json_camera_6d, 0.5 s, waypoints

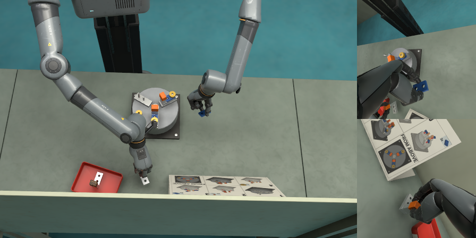R -150 195 1597, -25 46 85, 42 84 -34, 15, tips 17 30 123, 25 62 125, 6 62 124, -13 42 57. L 99 -32 1587, 18 77 61, 67 36 -65, 10, tips 17 -28 123, 25 -63 125, 6 -45 63, -14 -43 56. Camera 1641, 5 -39 -92
{"right": {"position": [-0.150, 0.195, 1.597], "rotation": [0.875, -0.272, 0.400, 0.417, 0.844, -0.338], "gripper": 0.015, "thumb": [0.017, 0.030, 0.123], "index": [0.025, 0.062, 0.125], "middle": [0.006, 0.062, 0.124], "ring": [-0.013, 0.042, 0.057]}, "left": {"position": [0.099, -0.032, 1.587], "rotation": [0.717, -0.531, 0.452, 0.673, 0.359, -0.647], "gripper": 0.010, "thumb": [0.017, -0.028, 0.123], "index": [0.025, -0.063, 0.125], "middle": [0.006, -0.045, 0.063], "ring": [-0.014, -0.043, 0.056]}}

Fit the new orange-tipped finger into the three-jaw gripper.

{"right": {"position": [-0.153, 0.187, 1.591], "rotation": [0.889, -0.243, 0.389, 0.385, 0.857, -0.344], "gripper": 0.000, "thumb": [0.018, 0.045, 0.119], "index": [0.024, 0.053, 0.122], "middle": [0.006, 0.054, 0.121], "ring": [-0.013, 0.043, 0.056]}, "left": {"position": [0.099, -0.032, 1.587], "rotation": [0.717, -0.531, 0.452, 0.673, 0.358, -0.647], "gripper": 0.000, "thumb": [0.020, -0.044, 0.119], "index": [0.024, -0.049, 0.120], "middle": [0.006, -0.045, 0.063], "ring": [-0.014, -0.043, 0.056]}}
